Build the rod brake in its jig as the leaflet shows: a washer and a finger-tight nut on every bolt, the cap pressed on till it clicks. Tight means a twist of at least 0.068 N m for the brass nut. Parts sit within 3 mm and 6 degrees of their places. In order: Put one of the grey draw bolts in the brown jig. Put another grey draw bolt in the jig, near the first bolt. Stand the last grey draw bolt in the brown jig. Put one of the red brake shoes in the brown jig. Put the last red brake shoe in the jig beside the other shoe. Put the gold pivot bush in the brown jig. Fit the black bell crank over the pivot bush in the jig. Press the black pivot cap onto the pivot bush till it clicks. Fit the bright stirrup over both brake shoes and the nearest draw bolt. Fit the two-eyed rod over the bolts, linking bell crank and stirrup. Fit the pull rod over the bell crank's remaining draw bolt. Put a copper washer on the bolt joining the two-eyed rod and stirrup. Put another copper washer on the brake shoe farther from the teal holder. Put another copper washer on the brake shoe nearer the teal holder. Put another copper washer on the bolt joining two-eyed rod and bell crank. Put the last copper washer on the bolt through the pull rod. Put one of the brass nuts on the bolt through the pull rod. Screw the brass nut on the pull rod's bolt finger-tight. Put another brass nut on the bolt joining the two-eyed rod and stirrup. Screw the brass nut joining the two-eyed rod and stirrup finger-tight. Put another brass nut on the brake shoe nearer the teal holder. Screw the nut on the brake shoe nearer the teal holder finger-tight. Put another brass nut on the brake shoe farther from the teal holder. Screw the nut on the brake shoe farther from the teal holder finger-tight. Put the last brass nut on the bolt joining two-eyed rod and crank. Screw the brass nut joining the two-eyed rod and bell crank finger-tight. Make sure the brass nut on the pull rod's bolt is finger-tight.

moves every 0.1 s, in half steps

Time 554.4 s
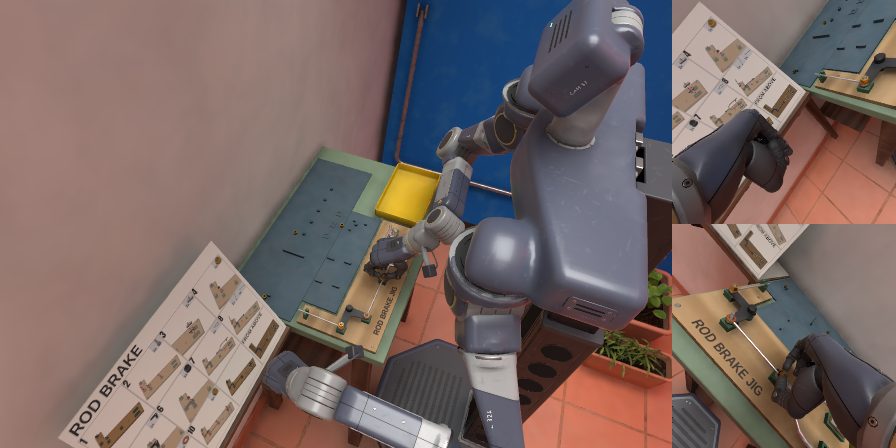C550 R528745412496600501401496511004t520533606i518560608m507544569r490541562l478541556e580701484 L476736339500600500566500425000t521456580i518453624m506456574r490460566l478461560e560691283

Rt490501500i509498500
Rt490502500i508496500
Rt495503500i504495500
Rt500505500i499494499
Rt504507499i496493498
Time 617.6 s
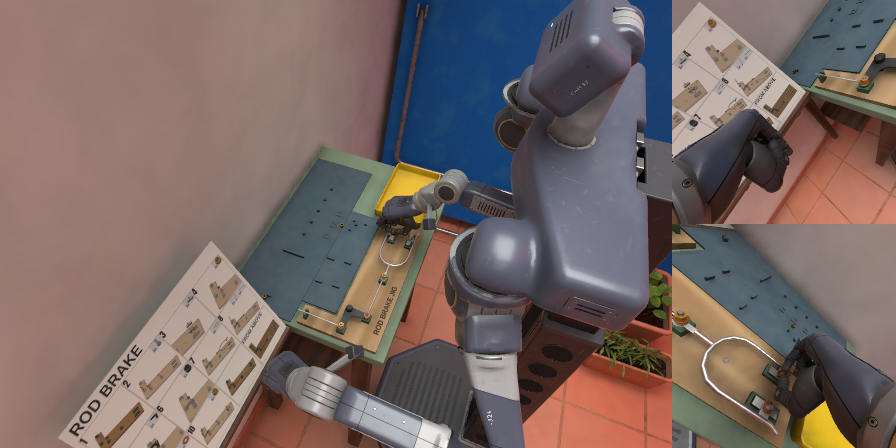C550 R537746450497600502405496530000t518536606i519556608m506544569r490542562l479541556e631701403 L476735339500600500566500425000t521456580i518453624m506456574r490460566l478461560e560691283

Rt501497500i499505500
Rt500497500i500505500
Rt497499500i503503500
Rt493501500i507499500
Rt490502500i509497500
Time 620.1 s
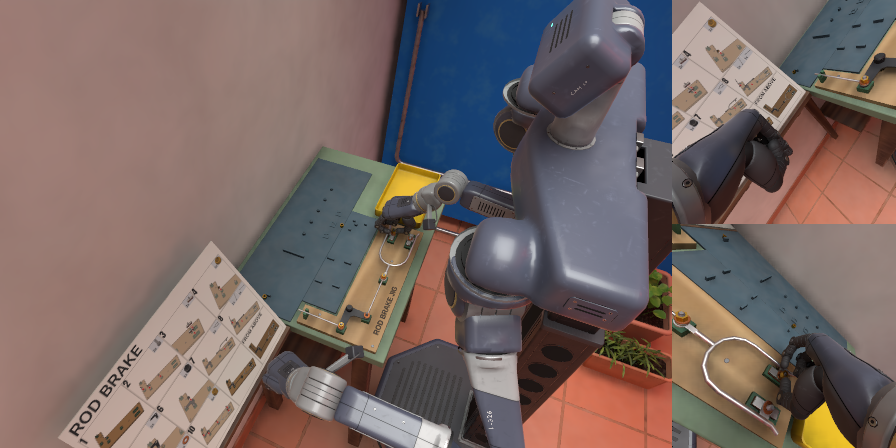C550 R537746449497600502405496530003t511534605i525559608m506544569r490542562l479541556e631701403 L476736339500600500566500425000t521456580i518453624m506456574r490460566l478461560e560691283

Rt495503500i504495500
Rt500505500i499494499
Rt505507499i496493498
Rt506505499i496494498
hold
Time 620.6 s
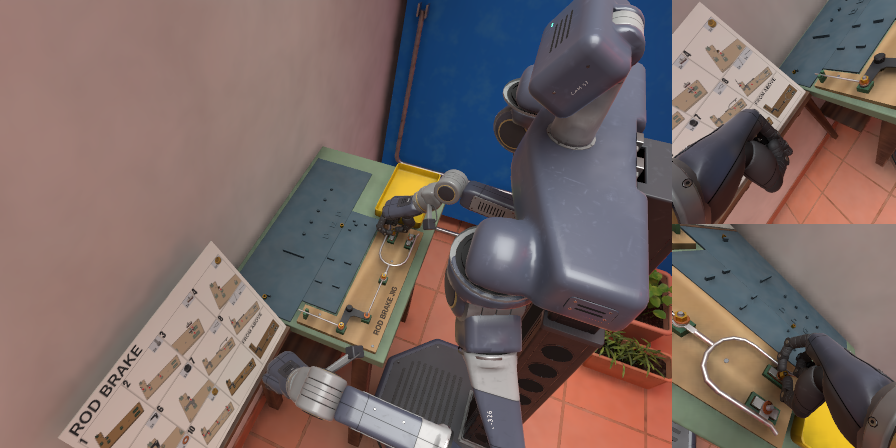C550 R537746450496600502405496530000t510538606i525553607m506544569r490542562l479541556e631701403 L476735339500600500566500425000t521456580i518453624m506456574r490460566l478461560e560691283

Ri497497498
Rt505503498
Ri496497498
Rt505504497
Rt505504497i496496497
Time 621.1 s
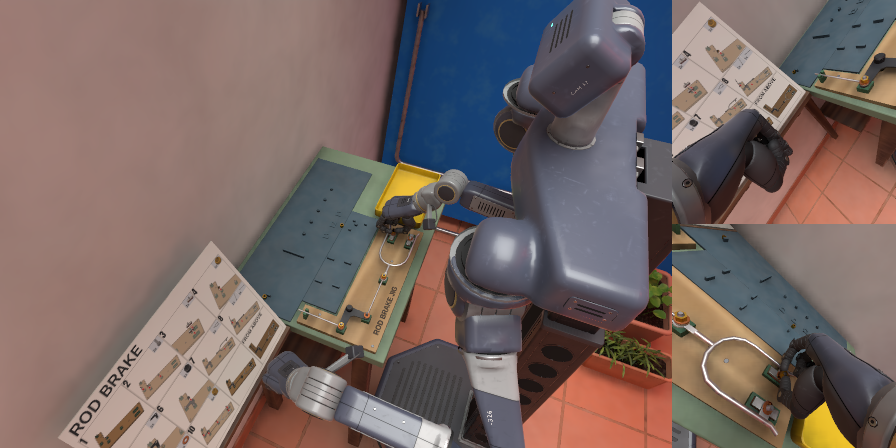C550 R537746450496600502405496530000t514536606i521555608m506544569r490542562l479541556e631701403 L476736339500600500566500425000t521456580i518453624m506456574r490460566l478461560e560691283

Rt506505497i498496497
hold
Rt502500500i499500500
Rt501499500i499503500
Rt501498500i499505500
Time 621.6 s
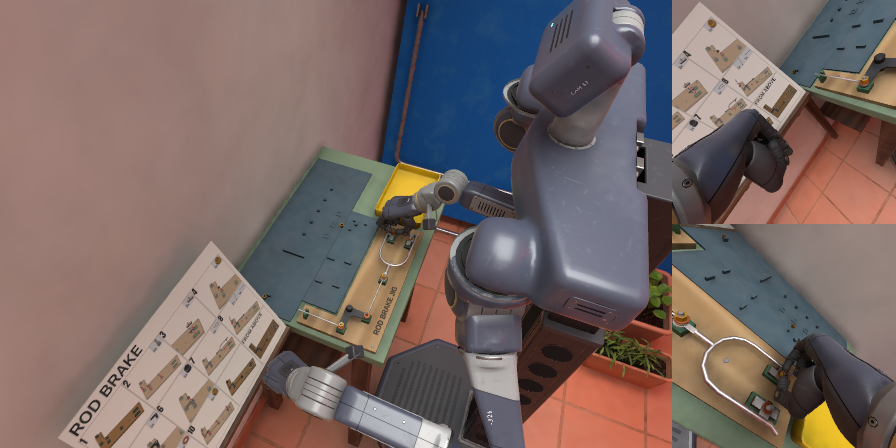C550 R537746450496600502405496530001t517534606i518557608m506544569r490542562l479541556e631701403 L476735339500600500566500425000t521456580i518453624m506456574r490460566l478461560e560691283

Rt500498499i501504499
Rt496499499i504502499
Rt492501500i508499500
Rt490502500i508496500
Rt493503500
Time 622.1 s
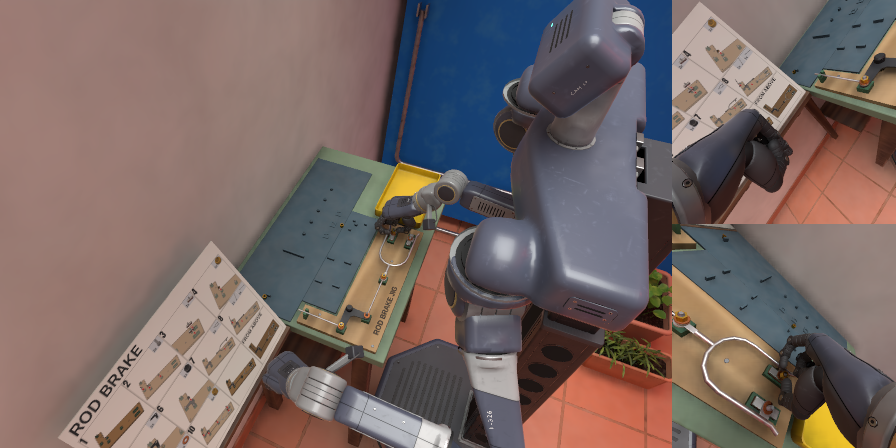C550 R537746449497600502405496530002t509534606i527558608m506544569r490542562l479541556e631701403 L476736339500600500566500425000t521456580i518453624m506456574r490460566l478461560e560691283

Rt499504499i501495499
Rt504506499i497494498
Rt505507499i495493498
Rt505505500
Rt505504499
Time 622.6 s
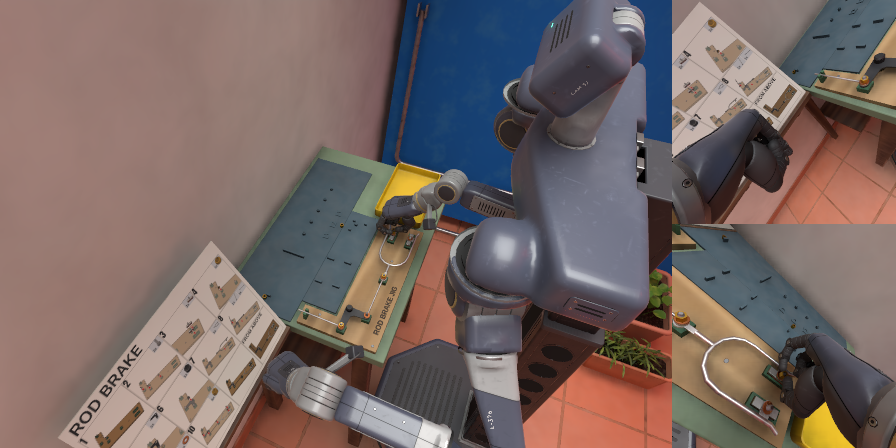C550 R537746450496600502405496530000t510537606i525554608m506544569r490542562l479541556e631701403 L477735339500600500566500425000t521456580i518453624m506456574r490460566l478461560e560691283

Ri497496498
Rt505504497
Rt506504497i497496497
Rt506504497i497496497
Rt506505497
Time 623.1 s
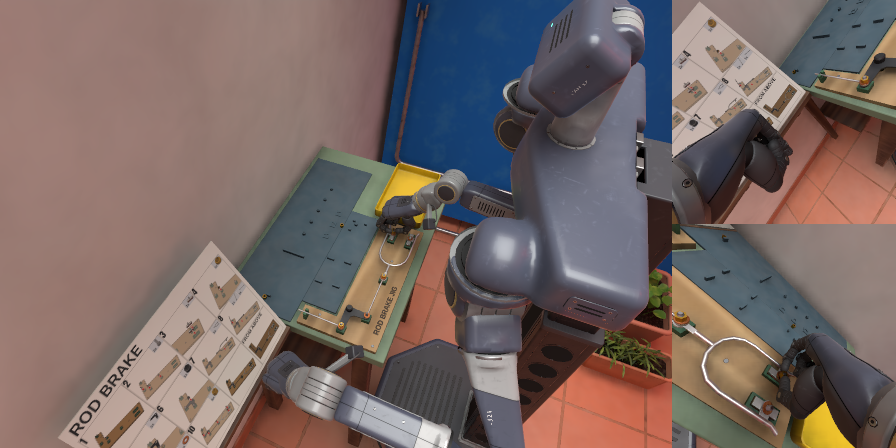C550 R537746450496600502405496530000t515535606i520556608m506544569r490542562l479541556e631701403 L476736339500600500566500425000t521456580i518453624m506456574r490460566l478461560e560691283

Rt505505497
Ri500496498
Rt502500500i500502500
Rt501498499i499505499
hold
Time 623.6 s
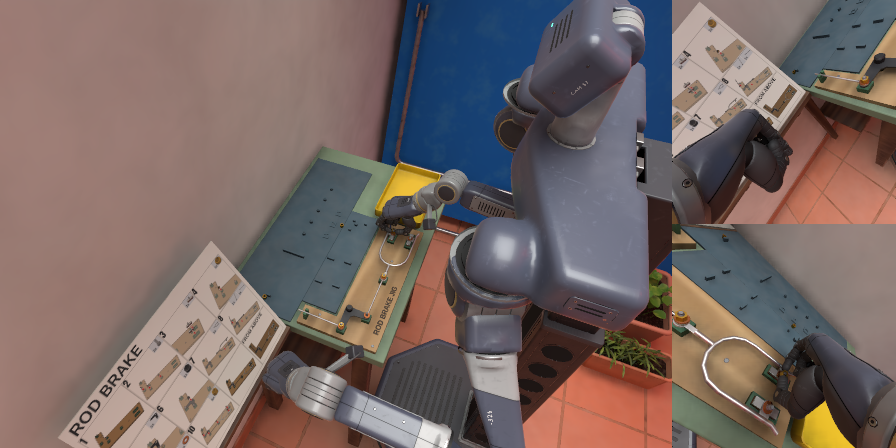C550 R537746449497600502405496530003t518534606i519559607m506544569r490542562l479541556e631701403 L476735339500600500566500425000t521456580i518453624m506456574r490460566l478461560e560691283

Rt498499500i502503500
Rt493500500i506500500
Rt490501500i508497500
Rt491502500i507496500
Rt496503500i503495500
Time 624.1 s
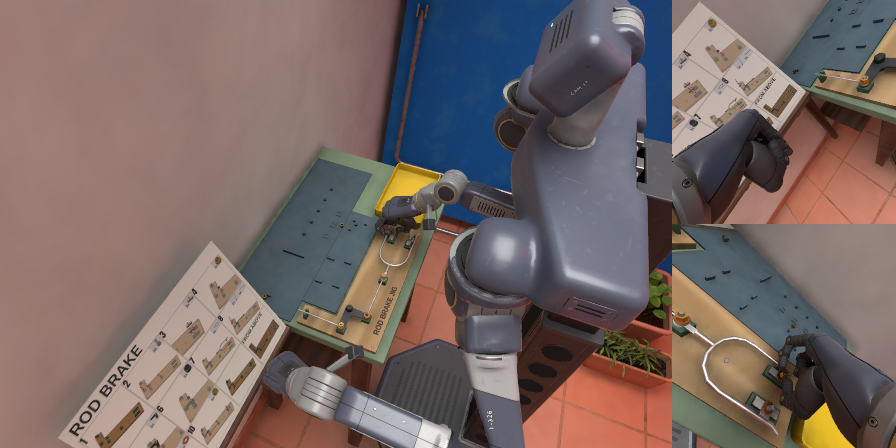C550 R537746449497600502405496530001t508535606i527557608m506544569r490542562l479541556e631701403 L476735339500600500566500425000t521456580i518453624m506456574r490460566l478461560e560691283

Rt502505499i499494499
Rt505507499i496493498
Rt506505499i496495498
hold
hold
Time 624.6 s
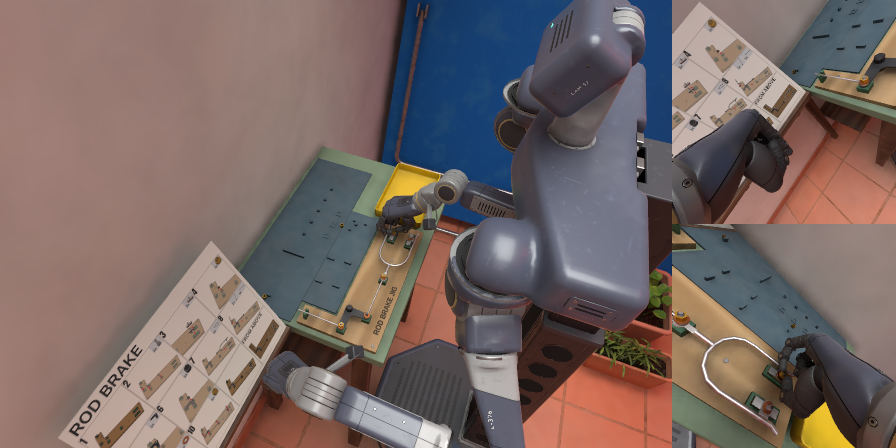C550 R537746450496600502405496530000t510537606i525554608m506544569r490542562l479541556e631701403 L477735339500600500566500425000t521456580i518453624m506456574r490460566l478461560e560691283

Rt505504498i497496498
Rt506504498
Rt506504497i496497497
Rt506505497
Rt505505497i497496497
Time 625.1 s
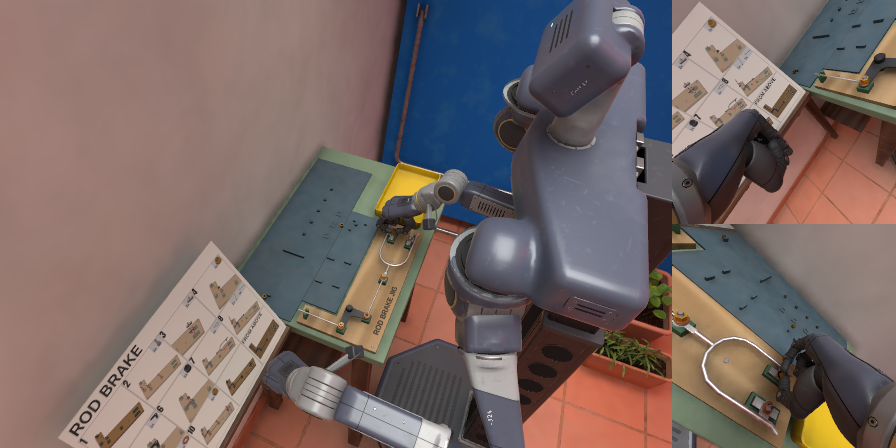C550 R537746450497600502405496530000t515535606i521556608m506544569r490542562l479541556e631701403 L476736339500600500566500425000t521456580i518453624m506456574r490460566l478461560e560691283

Rt505505498
Rt502500500i499500500
Rt502499499i500503500
Rt501498499i499505500
Rt499498499i501504499
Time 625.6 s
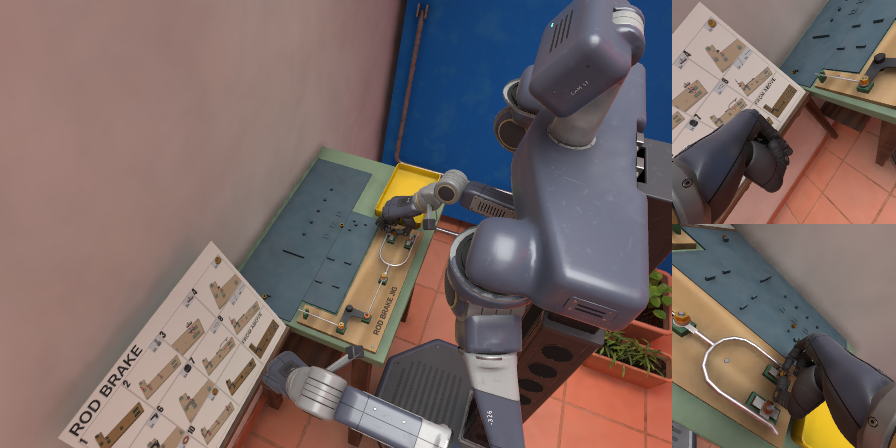C550 R537746449497600502405496530003t518534606i519559608m506544569r490542562l479541556e631701403 L476735339500600500566500425000t521456580i518453624m506456574r490460566l478461560e560691283

Rt495499500i504502500
Rt491501500i508498500
Rt490502500i508496500
Rt494503500i505495500
Rt500505500i500495499
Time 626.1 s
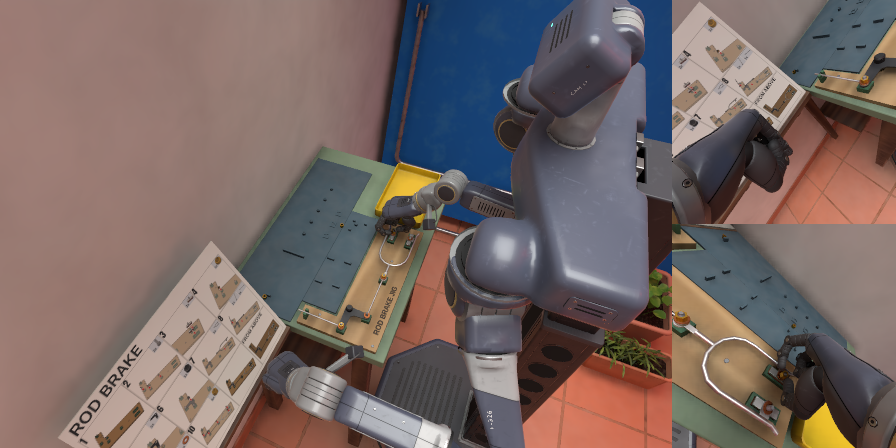C550 R537746449497600502405496530000t507535606i528556608m506544569r490542562l479541556e631701403 L476735339500600500566500425000t521456580i518453624m506456574r490460566l478461560e560691283

Rt504507499i496493498
Rt505507499i495493498
Rt505504499i497496499
hold
Rt506504497i498496497
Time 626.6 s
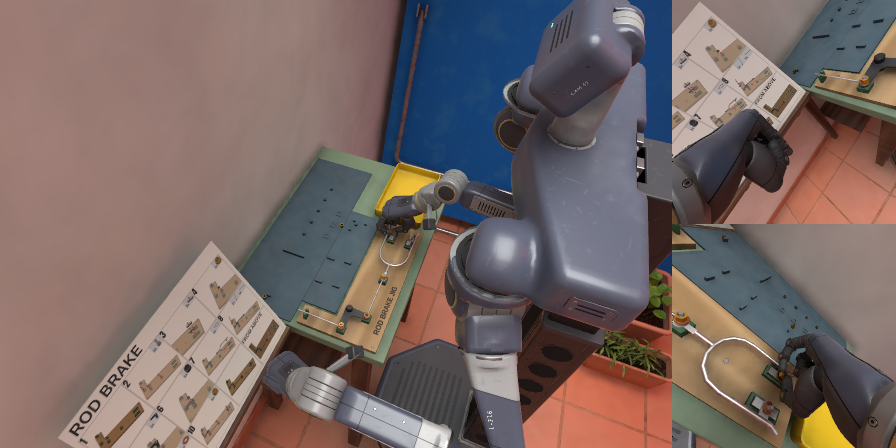C550 R537746450496600502405496530000t510537607i525554608m506544569r490542562l479541556e631701403 L476735339500600500566500425000t521456580i518453624m506456574r490460566l478461560e560691283

Rt506504497i497497497
Rt506504497i496497497
Rt506504497
Rt505505497i497496497
Rt505505498i499496498
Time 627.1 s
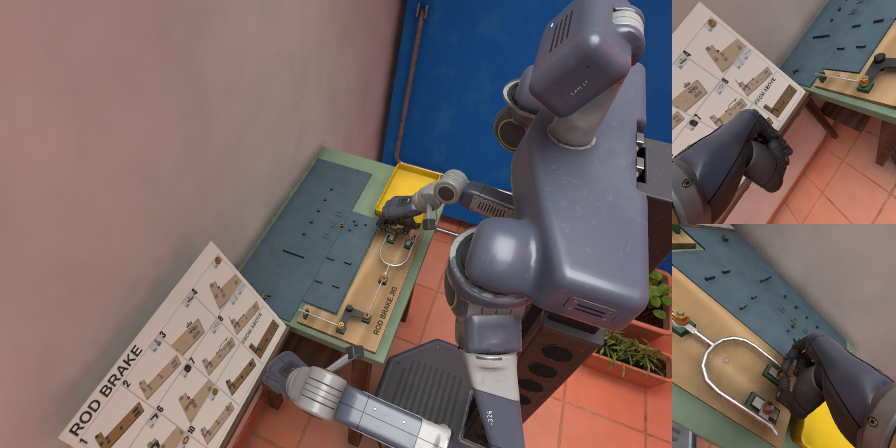C550 R537746450497600502405496530000t516535606i519556608m506544569r490542562l479541556e631701403 L476735339500600500566500425000t521456580i518453624m506456574r490460566l478461560e560691283

Rt504505498
Rt502499500i499502500
Rt502498499i499505499
Rt500498499
Rt497499500i503503500
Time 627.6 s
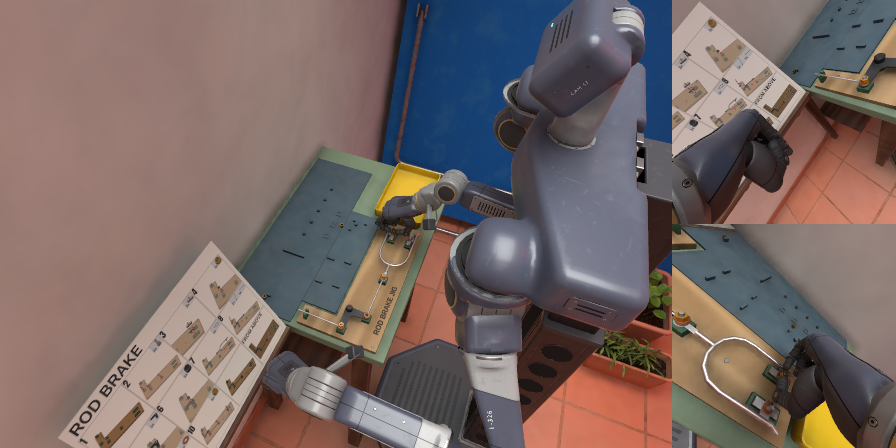C550 R537746449497600502405496530004t518533605i518560607m506544569r490542562l479541556e631701403 L476736339500600500566500425000t521456580i518453624m506456574r490460566l478461560e560691283

Rt492500500i507499500
Rt490501500i509497500
Rt492502500i506496500
Rt498504500i502495500
Rt502506499i497493499
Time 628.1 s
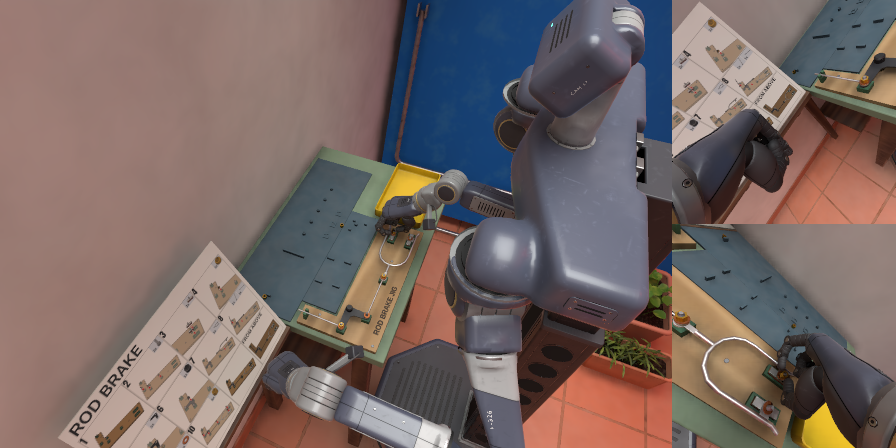C550 R537746449497600502405496530000t508536606i527556608m506544569r490542562l479541556e631701403 L476735339500600500566500425000t521456580i518453624m506456574r490460566l478461560e560691283

Rt505507499i495493498
Rt505505499
Rt505504499
Rt505504498
Rt506504497i498496497
